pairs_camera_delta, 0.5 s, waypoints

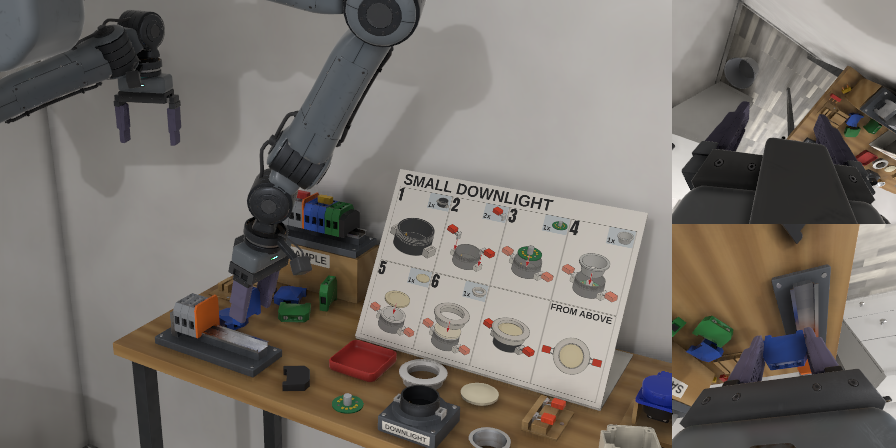R -140 134 1401, -21 85 48, -55 30 -78, 55. L -367 -172 1672, 0 93 36, 98 7 -19, 94. Base. Camera 707, 0 -93 -36

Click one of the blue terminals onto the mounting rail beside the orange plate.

R: position x=-53 y=+11 z=-7 rotation rx=+0.1 ry=-1.5 rz=-0.2 grip=-10 | L: position x=+0 y=+0 z=+0 | base forward=+0 left=+0 turn_left=+0.0
